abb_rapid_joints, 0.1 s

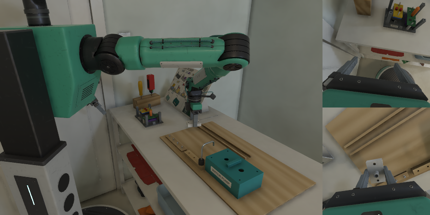R joints 31 93 -65 116 -103 59 -82, 363 -526 90, -1 0 -100, -95 -32 1, 43. L joints 14 23 -43 124 27 -84 3, 450 35 96, 33 -41 -85, -78 -62 0, 110. Torso joints 707. Base. Camera -644 -571 610, 90 19 -40, 20 -98 -3
T_ROB_R: MoveAbsJ [31.1,93.3,-64.8,116.0,-103.2,59.2,-81.8], vmax, fine, tool0;
T_ROB_R: g_MoveTo 43.1;
T_ROB_L: MoveAbsJ [14.0,23.0,-42.6,124.2,27.4,-84.2,3.0], vmax, fine, tool0;
T_ROB_L: g_MoveTo 110.0;
Set_torso [706.7];
Set_base [0.0,0.0,0.0];

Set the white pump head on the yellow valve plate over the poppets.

T_ROB_R: MoveAbsJ [33.9,84.2,-60.9,117.6,-107.4,69.4,-78.8], vmax, fine, tool0;
T_ROB_R: g_MoveTo 34.9;
